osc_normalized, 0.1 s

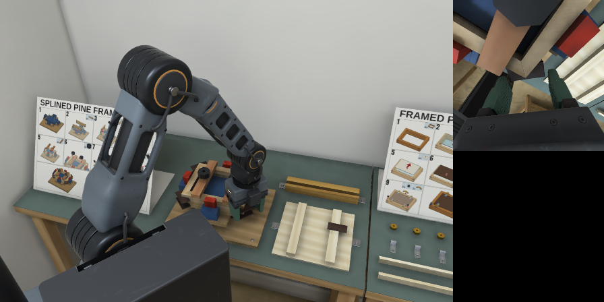R 115 -361 111, 1 1 -100, -11 -99 -1, 59. Base. Camera -496 62 882, 68 -41 -61, -55 -84 -4

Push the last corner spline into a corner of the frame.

[-0.038, -0.051, 0.041, -0.001, -0.001, -0.059, -0.49, 0.000, 0.000, 0.000]
